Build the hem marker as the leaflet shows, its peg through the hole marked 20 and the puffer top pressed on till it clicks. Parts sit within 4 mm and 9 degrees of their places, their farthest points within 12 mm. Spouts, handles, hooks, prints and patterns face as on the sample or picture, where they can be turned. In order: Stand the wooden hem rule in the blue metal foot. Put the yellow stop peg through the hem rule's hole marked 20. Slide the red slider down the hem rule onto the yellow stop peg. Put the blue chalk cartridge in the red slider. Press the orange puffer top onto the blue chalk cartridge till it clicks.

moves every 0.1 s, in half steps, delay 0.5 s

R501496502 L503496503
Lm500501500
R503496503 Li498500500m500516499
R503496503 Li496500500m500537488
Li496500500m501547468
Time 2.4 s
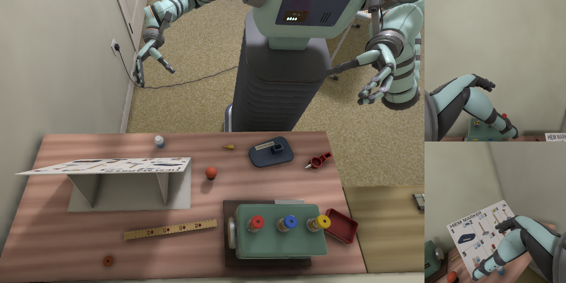C563 R460629370549542423417494444081t513490603i518589604m503590605e485634483 L566584325412534466477533591081t513510603i518411604m503411605e645635360

Li497500500m502537463
Lm501517472
hold
Lm500502494
Lm500500496
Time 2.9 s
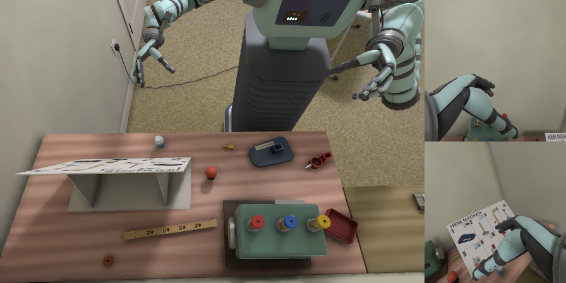C563 R460629370549542423417494444081t513490603i518589604m503590605e485634483 L566584325413534466477533591069t513510603i515411604m504446594e645635360

B501497499
B504488497
B507476494
B510464491
B513455488
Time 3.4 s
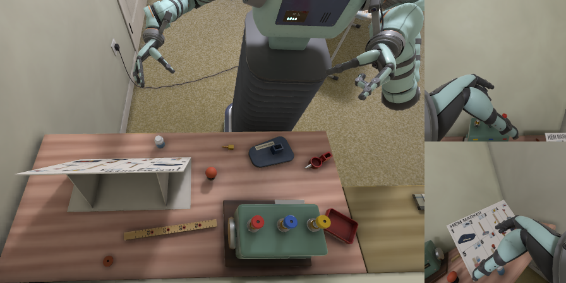C563 R460629370549542423417494444081t513490603i518589604m503590605e485634483 L566584325413534466477533592060t513511603i513411604m505464564e645635360

B515447486
B516442485
L501498502 B516439485
B516440485
B516442485
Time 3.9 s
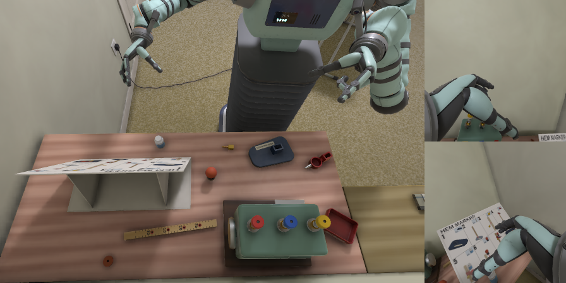C563 R444629370547542422416493446081t513490603i518589604m503590605e471634481 L549583322412534468480533592061t513511603i513411604m505463563e628635354

B515447486
B513454488
B510464491
B507475493
B504487496
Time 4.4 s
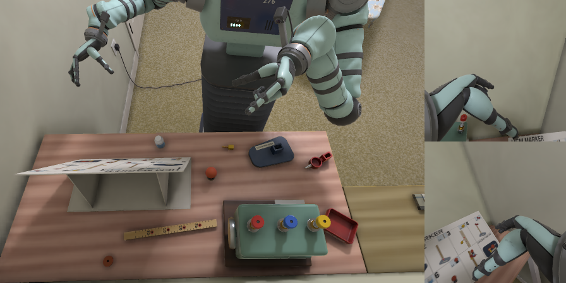C563 R406629370542542420413494451081t513490603i518589604m503590605e441634480 L508584316410534473485533593061t513511603i513411604m505463563e590635344

hold
hold
hold
hold
hold
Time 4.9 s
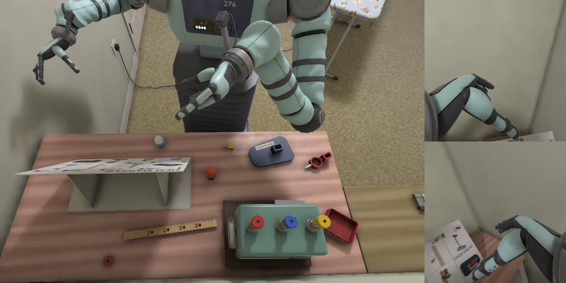C563 R386629371540542418411494454081t513490603i518589604m503590605e425634480 L485584314409535476488533594061t513511603i513411604m505463563e570635340

hold
hold
hold
hold
hold
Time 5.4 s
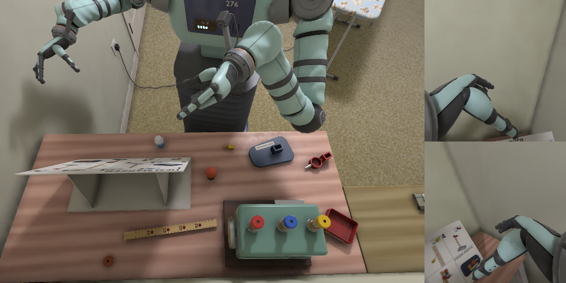C563 R387629371539542418411494454081t513490603i518589604m503590605e424634480 L486584314409534476488533594061t513511603i513411604m505463563e569635340

L511504499502496495500t500495501i500505501
L524516495506494490500t500489501i500510501
L537544485509492491500t500488501i500512501
L544570477511490495500t500487500i500513500
L540588472510492502500t500488500i500511500e563546554
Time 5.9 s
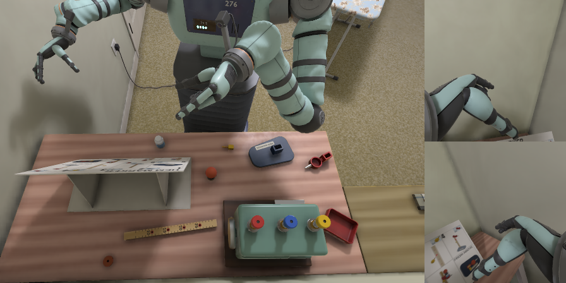C563 R387629371539542418411494454081t513490603i518589604m503590605e424634480 L487584314409534476488533594061t513511603i513411604m505463563e569635340

L528594471509496505500i500510500m501500499e565544562
L515598471510500506500t500498500i500502500e552540564
L508598470510502511500t500494500i500506500e540534561
L501600469510504511500t501483498i501516498m500500498e529528552
L496600469510504511500t500498500i500502500m499500500e517520541
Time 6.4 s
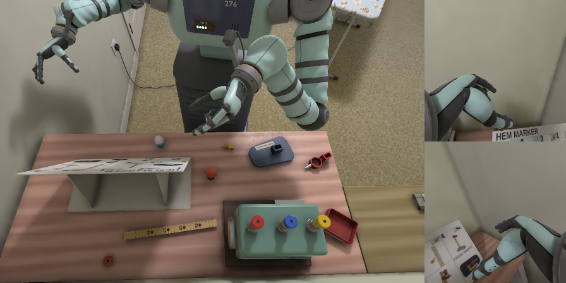C563 R387629371539542418411494454081t513490603i518589604m503590605e424634480 L495599308413540473483526595036t513494604i513428605m505463563e580643347

L489598468511506508500t499504500i499495500
L486596467511506508500t499509501i499490501m500500501
L482594467510506506500t500505500
L478592464509506505500
L475590461510506502500
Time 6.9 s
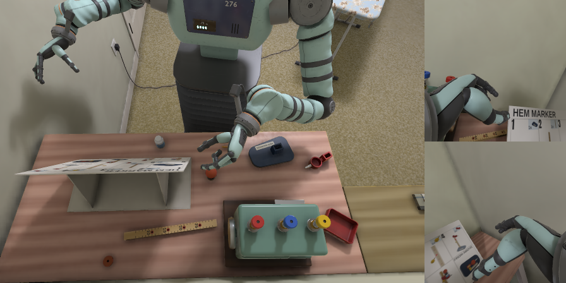C563 R387629371539542418411494454081t513490603i518589604m503590605e424634480 L496627300409535479483516597016t513481604i514442605m505463561e590651363

L472588460510506498500
L469586457509506491500
L467580454510504484500e461472446
L466570452509502476500e452464441
L466558452507500468500
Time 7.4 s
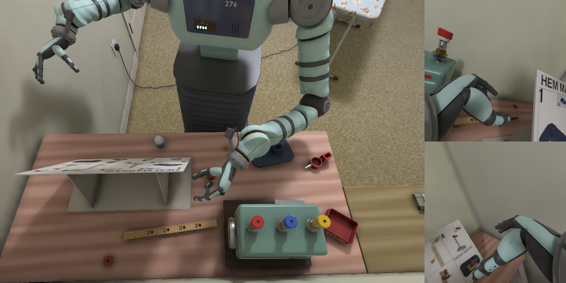C563 R387629371539542418411494454081t513490603i518589604m503590605e424634480 L490654289406532488489506599029t513490604i513432606m505463562e586653363

L471540458505496464500
L478524468503492465500
L484510476502492468500
L490502483501494475500
L493502490500496482500
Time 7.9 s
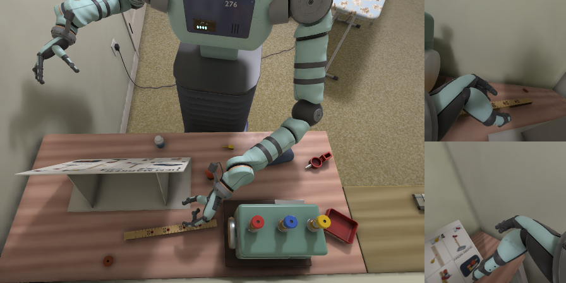C563 R387629371539542418411494454081t513490603i518589604m503590605e424634480 L481677277413548494493499600030t513490604i513432606m505463562e574645349

L494502496499498489500
L497498499500498496500
L500496500
hold
hold
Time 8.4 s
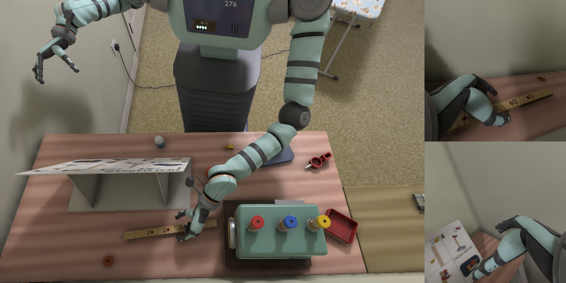C563 R387629371539542418411494454081t513490603i518589604m503590605e424634480 L477682270428569491487500599030t513490604i513432606m505463562e562640344

hold
hold
hold
L504494503
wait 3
L491504500t500494500i500505500
L482512500
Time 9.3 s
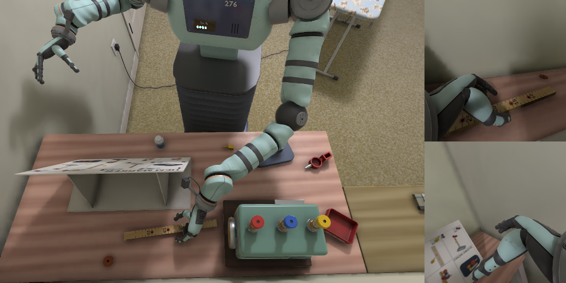C563 R387629371539542418411494454081t513490603i518589604m503590605e424634480 L477683270430571490486500599030t513490604i513432606m505463562e561640344

L484514499i500505500
L489512501t500496500i500506500
L496506502t500496500i500506500
Li500506500
Lt500496500i500506500
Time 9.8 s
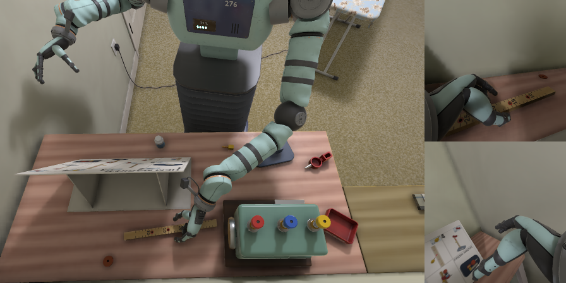C563 R387629371539542418411494454081t513490603i518589604m503590605e424634480 L475684269430571490486500599024t513486604i513435606m505463562e558640344

Lt500496500i500506500
Lt500496500i500506500
Lt499496500i500507500
Lt499495500i500504500
L501498502t500496499i501506498
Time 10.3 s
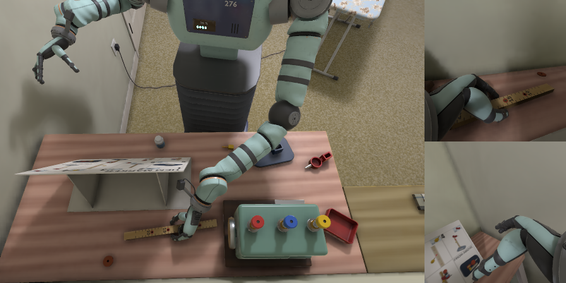C563 R387629371539542418411494454081t513490603i518589604m503590605e424634480 L473686269430571490486500599015t513481604i513443606m505463562e556640344

Lt501490497i502512495m500500498
Lt502484495i503517493m500500497
L500494500t501488497i502513496
L498480492497502499500t500493498i501507498m500500497
L496460482496504495500
L492436469493510490500m500500497e495450461
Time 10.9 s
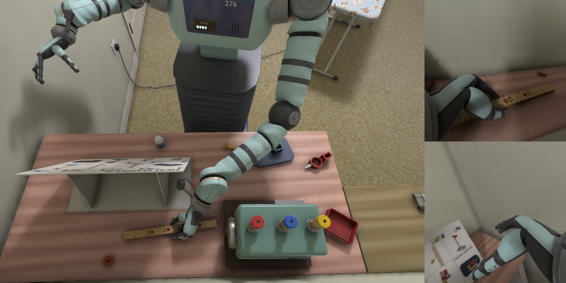C563 R387629371539542418411494454081t513490603i518589604m503590605e424634480 L473686269430571490486500599010t513478605i513448606m505463562e556640344

L488418457490514485500t501491498
L492412451491518480500t501489498i501509497m500500497
L496412455489520477500t502488497i502511496
L505416464488522475500t502486497i502512496m500500498
L510422475488522475500t502485496i503514495m500500498
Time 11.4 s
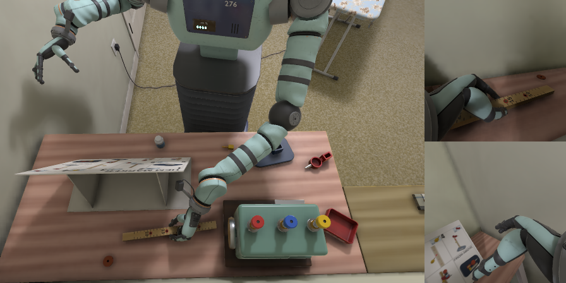C563 R387629371539542418411494454081t513490603i518589604m503590605e424634480 L472681266432572491489502599010t513478604i513449605m505463558e555634339

L516430486490522474500t502483495i503515494
L522438494490522474500
L525444506491522476500m500499499
L530448512491522476500e533462485
L534452521491524476500
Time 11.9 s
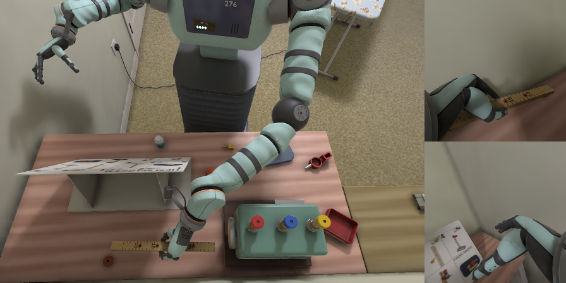C563 R387629371539542418411494454081t513490603i518589604m503590605e425634480 L471659254447584494509513599009t513478604i513449605m506463554e552615329

L539458530492524475500
L542462538492522475500
L547466542491524476500
L550472549491524476500
L553476555492524477500
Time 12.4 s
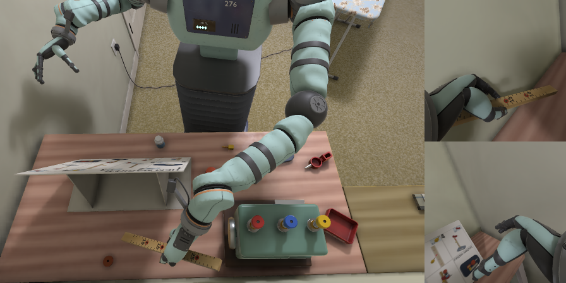C563 R387629371539542418411494454081t513490603i518589604m503590605e425634480 L478644254468595494533517593009t513477604i515449605m506462553e560604325

L553480561492524477500
L556484566492524477500
L556486571490526478500
L557490573488526479500
L555496574486524480500
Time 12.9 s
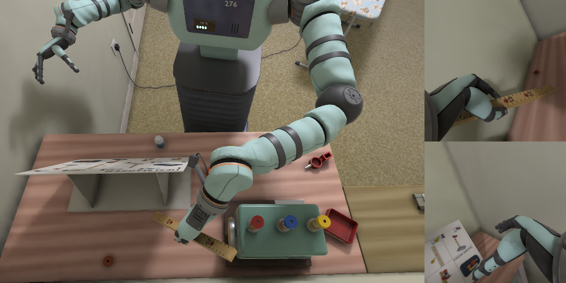C563 R387629371540542418411494454081t513490603i518589604m503590605e425634480 L491635265489599490557514581009t513477604i515449605m506462553e576598324

L553498574484524481500
L549500570483524484500t503484495
L542502564482524484500
L533502555478524486500
L526504545477522489500
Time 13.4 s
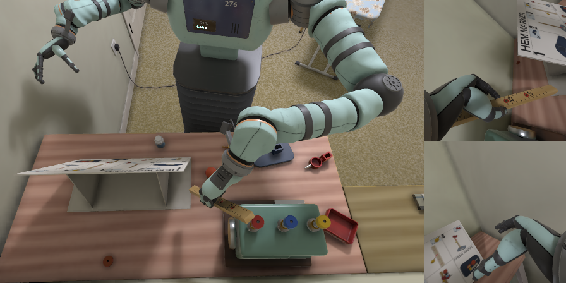C563 R387629371540542418411494454081t513490603i518589604m503590605e425634480 L506632283506598479577509564009t513477604i515449605m506462553e594594329

L516502534475522490500
L509502524475522490500
L503502516475520490500t502487496i501513495
L499500507477520489500t501492498i499508498
L496498502481518489500t501493498i499507498
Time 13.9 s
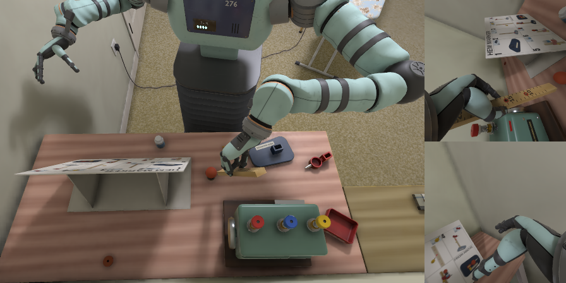C563 R387629371539542418411494454081t513490603i518589604m503590605e424634480 L518633299513590458590507543009t514477604i515449605m506462553e607593336

L496498502486512489500e496494495
L499498503489508492500m500501501
L501496502495506494500
L501496502
hold
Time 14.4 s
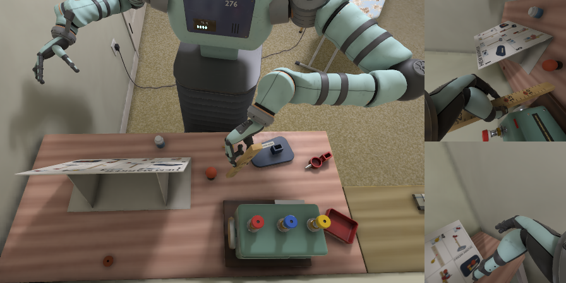C563 R387629371539542418411494454081t513490603i518589604m503590605e424634480 L519633303512576436597504522010t515477604i513448606m506462553e610595338

Lt499493499
hold
hold
B493504505
B480512513
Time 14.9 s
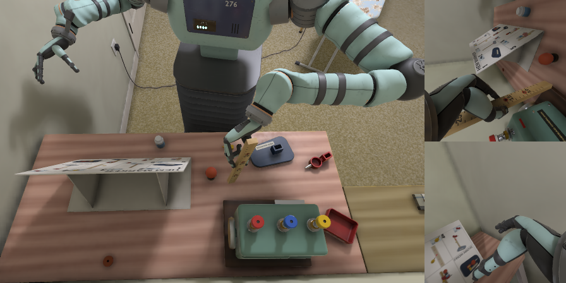C563 R387629371539542418411494454081t513490603i518589604m503590605e424634480 L519633303512571431599499516009t516477604i513448606m506463553e609594338

B468519521
B459524526
Lt499492498i502509498 B453527530
Lt499490497i502510497 B453527530
Lt499489497i502512496 B458525527
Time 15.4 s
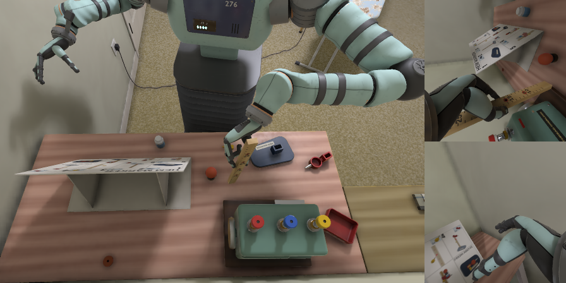C563 R388630371541542419412494453081t513490603i518589604m503590605e426634482 L521634304513572431598499518010t515478605i513448606m506463553e614594343

L494500494500500500500t500487496i502513495m500499499 B467520522
Lt500486496i502515495 B479512514
Lt500484495i502516494 B491505506
hold
hold
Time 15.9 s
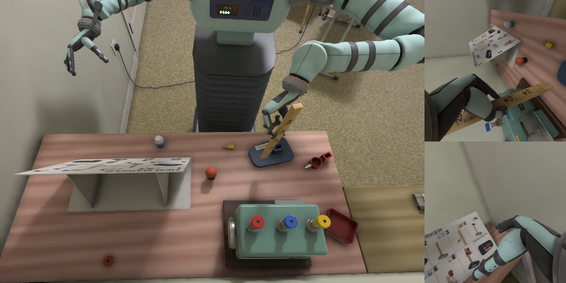C563 R413628382548542423417493444081t513490603i518589604m503590605e437634495 L551633330520571432596500528009t514477604i513448606m506463553e639594376

hold
hold
hold
hold
hold
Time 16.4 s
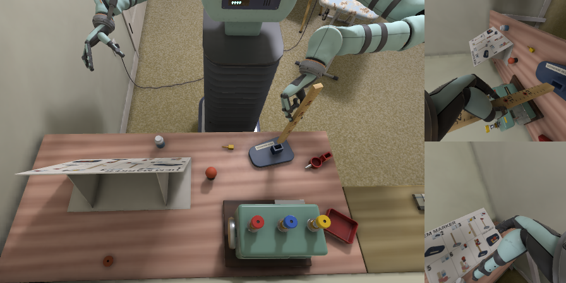C563 R419629385551542425419494441081t513490603i518589604m503590605e439634498 L559633337522571433595500531009t514477604i513449605m506462552e644594385

hold
hold
L502510501500502500500
L503524503500504500500
L503528503500506500500
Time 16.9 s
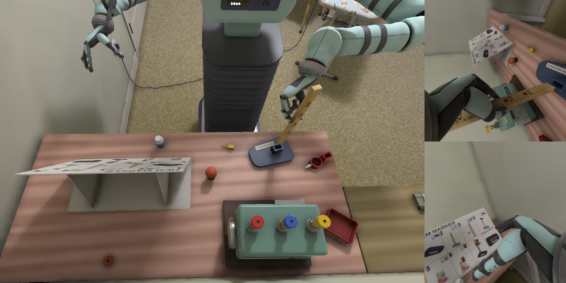C563 R419629385551542425419493441081t513490603i518589604m503590605e440634498 L560633337522571433595500531009t514477604i513449606m506462552e644594385

L502524501500506500500
L502516501
L501510502
L501510502
L501514502
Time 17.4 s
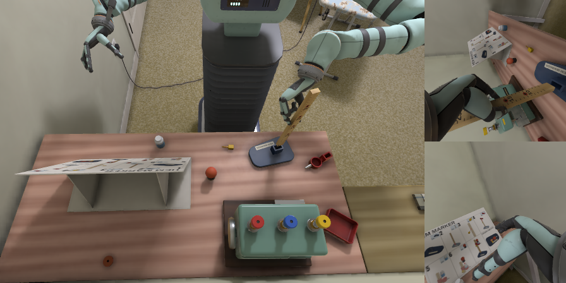C563 R419629385551542425419494441081t513490603i518589604m503590605e440634498 L560637337521571433596500529009t514477604i513449606m506462552e645597386

hold
L502508501
hold
hold
hold
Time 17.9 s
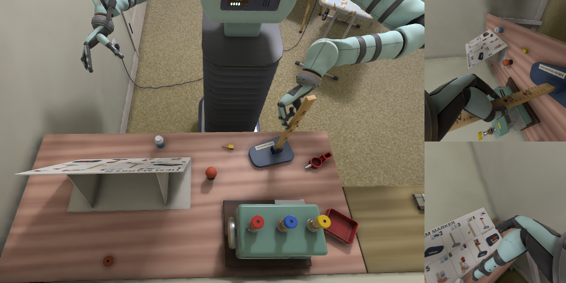C563 R419629385551542425419494441081t513490603i518589604m503590605e440634498 L560642337519571432596500527009t512477604i513448606m506462552e645600387

L501504502500498500500t505476491i505525488m500500501
L499502504498496499500t506468485i507532482
L499502504t506467484i507533481
L499502502498498501500t506466484i507533481
L501502502
L502504501
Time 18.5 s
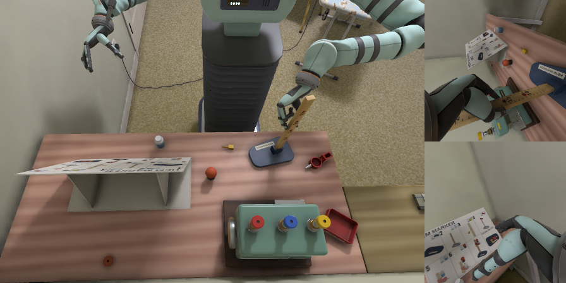C563 R419629385551542425419494441081t513490603i518589604m503590605e440634498 L560642337519571432596500527009t511476604i513448606m506462552e645601387

L502512501
L502518501
L502526501
L502530499t506467484i507534480m500500499
L504526499
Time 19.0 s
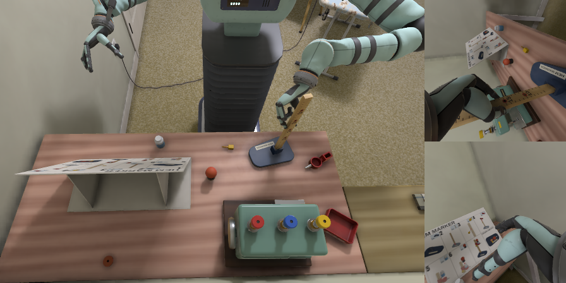C563 R419629385551542425419494441081t513490603i518589604m503590605e440634498 L559642338521569431596501529008t512476604i513449605m506462553e644602387

L505522496504500499500
hold
hold
hold
hold
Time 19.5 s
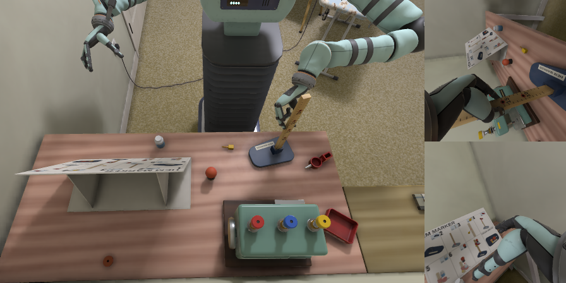C563 R419629386551542425419494441081t513490603i518589604m503590605e440634498 L559644338521568430596501529007t506475603i513448605m506462553e644605387

L504510499t506483495i504519493
L502504499t501500500i500501500
L502502499501500498500t500501500i499499500
L500498500t500502500i497499499
Li499499499
L499496504501502502500t500502500i499498500
